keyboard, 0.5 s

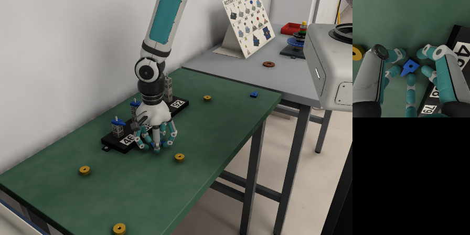R -75 585 795, 0 100 0, -18 0 98, 44, tips 0 -31 147, 29 -10 147, 17 24 146, -18 25 146, -30 -9 146. Base. Camera 599, -1 53 85, 100 2 0

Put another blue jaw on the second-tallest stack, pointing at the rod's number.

> s1 x16 thumb 0 8 0 index -8 2 0 middle -4 -6 0 ring 5 -6 0 little 7 3 0
